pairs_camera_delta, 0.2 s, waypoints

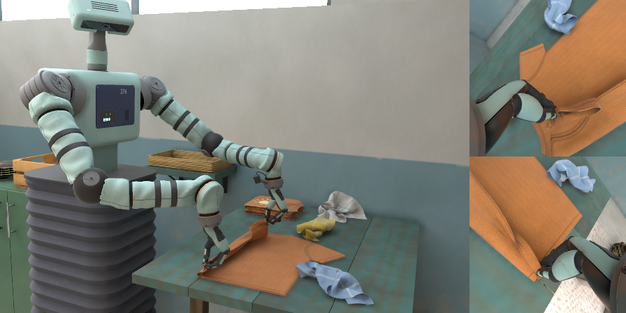R -71 291 1192, -45 83 33, 80 54 -28, 0, tips 13 30 105, 17 42 105, 4 41 104. L 112 216 1450, -47 83 29, -82 -53 21, 0, tips 11 -34 105, 18 -41 105, 3 -41 105. Base. Camera 1324, 3 -99 -16

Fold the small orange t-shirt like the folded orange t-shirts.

R: position x=+4 y=+4 z=-1 rotation rx=+0.7 ry=-0.4 rz=+2.4 grip=+1 thumb thumb_x=+5 thumb_y=+40 thumb_z=-25 index index_x=-2 index_y=-26 index_z=-15 middle middle_x=+0 middle_y=-11 middle_z=-7 | L: position x=+11 y=+16 z=-3 rotation rx=+0.8 ry=-1.6 rz=+1.8 thumb thumb_x=+7 thumb_y=-39 thumb_z=-25 index index_x=-5 index_y=+27 index_z=-17 middle middle_x=+1 middle_y=+12 middle_z=-8 | base forward=+0 left=+0 turn_left=+0.0
